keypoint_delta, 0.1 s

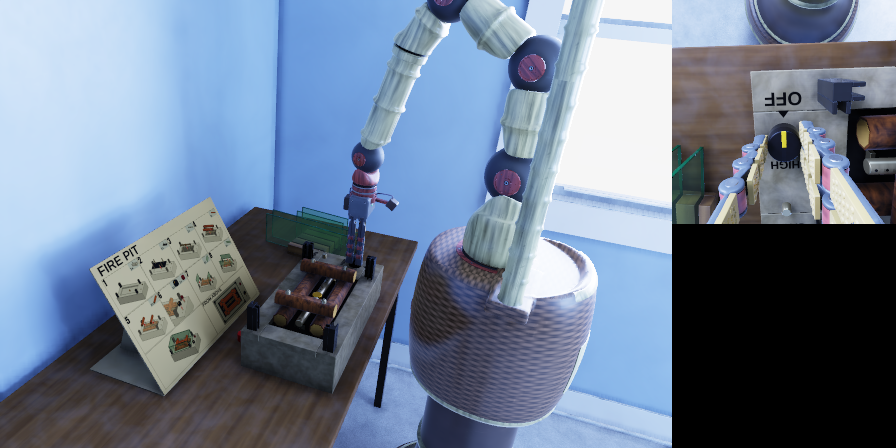R 108 657 1217, 0 100 0, -31 -1 -95, 32. Base. Camera 793, 3 43 90, 100 -8 0

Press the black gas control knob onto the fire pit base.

R501498500505501513497501488 B500500500
